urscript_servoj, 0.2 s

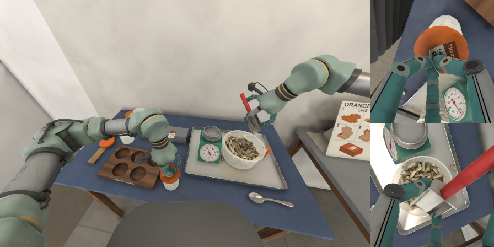R joints 121 60 -111 107 -97 74 -98, 534 -274 1046, 36 30 -88, 55 -83 -6, 88, tips 0 -11 147, 67 41 145, -54 42 145. L joints 79 30 -81 121 -122 106 106, 367 57 895, -15 -18 -97, 62 75 -23, 0, tips 0 10 144, 4 -2 145, -7 -3 145. Torso joints 325. Base. Head 0 40. Camera 111 -1 1369, 76 0 -65, 0 -100 0
servoj([2.1033, 1.0385, -1.9447, 1.8638, -1.7010, 1.2955, -1.7159]) # right
rq_move(96) # right
set_thumb([0.000, -0.011, 0.147]) # right
set_index([0.067, 0.041, 0.145]) # right
set_middle([-0.054, 0.042, 0.145]) # right
servoj([1.3818, 0.5280, -1.4088, 2.1136, -2.1239, 1.8568, 1.8582]) # left
rq_move(255) # left
set_thumb([0.000, 0.010, 0.144]) # left
set_index([0.004, -0.002, 0.145]) # left
set_middle([-0.007, -0.003, 0.145]) # left
set_torso([0.325])
set_base([0.000, 0.000, 0.0000])
set_head([-0.0003, 0.6991])

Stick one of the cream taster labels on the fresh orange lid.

servoj([2.1030, 1.0387, -1.9447, 1.8628, -1.7008, 1.2955, -1.7173]) # right
rq_move(123) # right
set_thumb([0.000, 0.012, 0.133]) # right
set_index([0.066, 0.031, 0.146]) # right
set_middle([-0.048, 0.021, 0.147]) # right
servoj([1.2858, 0.5851, -1.3449, 2.0523, -2.0248, 1.7743, 1.7590]) # left
set_thumb([0.000, 0.003, 0.141]) # left
set_index([-0.009, 0.005, 0.136]) # left
set_middle([0.006, 0.003, 0.137]) # left
set_base([0.000, 0.000, 0.0005])
set_head([0.0011, 0.6991])
